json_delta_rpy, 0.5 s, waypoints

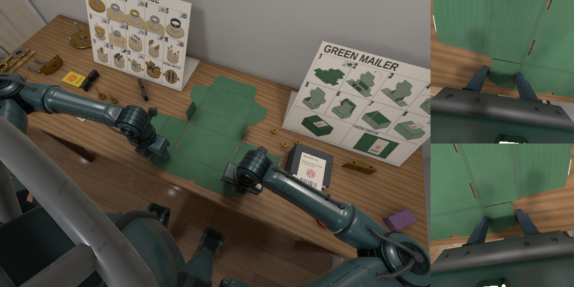R 339 -150 15, 0 7 -100, 1 -100 -7, 61. L 338 134 15, 0 -7 -100, 1 -100 7, 62. Base. Camera 166 -127 648, 41 14 -90, 37 -93 3

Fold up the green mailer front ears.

{"right": {"position": {"x": -1.0, "y": 9.9, "z": 3.0}, "rotation": {"roll": 1.1, "pitch": 0.0, "yaw": 0.0}, "grip": 0.54}, "left": {"position": {"x": -1.0, "y": -4.5, "z": 2.9}, "rotation": {"roll": -1.3, "pitch": 0.1, "yaw": 0.0}, "grip": 0.55}, "base": {"forward": -0.2, "left": 0.0, "turn_left": 0.0}}
